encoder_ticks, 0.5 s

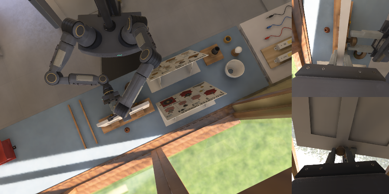R joints 29 92 62 110 -17 -64 82, 594 42 242, 93 37 0, -36 90 -25, 30. L joints 0 57 32 59 135 -80 144, 607 96 242, 0 -2 -100, -93 -37 0, 19. Torso joints 589. Base. Camera 688 228 1520, -14 0 -99, 5 100 0
2373,3093,2752,3298,1854,1323,2977,30,2052,2693,2412,2717,3585,1132,3685,19,589,0,0,2048

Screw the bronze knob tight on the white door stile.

2373,3095,2750,3297,1846,1323,2979,45,2052,2692,2412,2718,3584,1132,3684,0,589,0,0,2048
